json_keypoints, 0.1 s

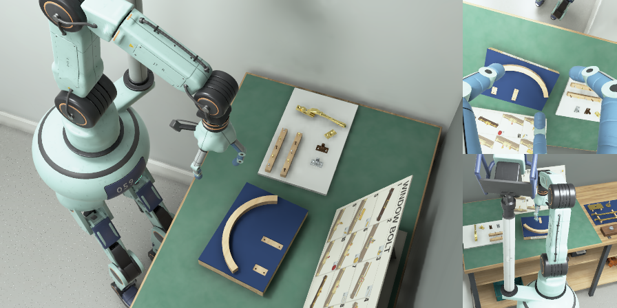R 337 98 256, -6 -2 -100, -11 99 -1, 90, tips 0 -58 147, 44 25 147, -44 25 147. Base. Camera 983 -470 1550, -40 39 -83, 72 70 -2
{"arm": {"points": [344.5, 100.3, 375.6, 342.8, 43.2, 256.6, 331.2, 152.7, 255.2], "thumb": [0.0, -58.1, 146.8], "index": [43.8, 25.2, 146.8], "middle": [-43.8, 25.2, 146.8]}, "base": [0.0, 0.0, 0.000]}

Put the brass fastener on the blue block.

{"arm": {"points": [347.2, 151.9, 357.5, 343.5, 104.7, 238.1, 331.5, 195.2, 237.7], "thumb": [0.0, -50.1, 146.8], "index": [33.8, 19.2, 146.8], "middle": [-33.8, 19.2, 146.8]}}
